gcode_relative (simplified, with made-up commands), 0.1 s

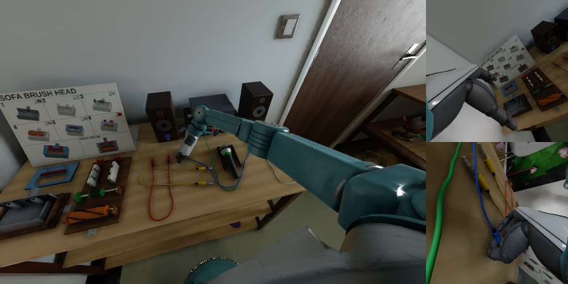R 589 -56 2, 33 35 -88, -73 69 0, 11, tips 18 28 107, 17 66 108, 6 43 74. L 418 379 418, 0 0 -100, -100 0 0, 96, tips 15 12 123, 21 -106 124, 4 -106 125. Base. Head -23 47. Camera 162 -31 531, 63 -27 -73, -39 -92 0

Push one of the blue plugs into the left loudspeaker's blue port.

T1 G91 G1 X0.0 Y0.0 Z0.0 A0.0 B0.0 C0.0 S8.8
T1 M100 (thumb) 0.1 3.0 -0.3
T1 M100 (index) 0.2 -3.0 0.7
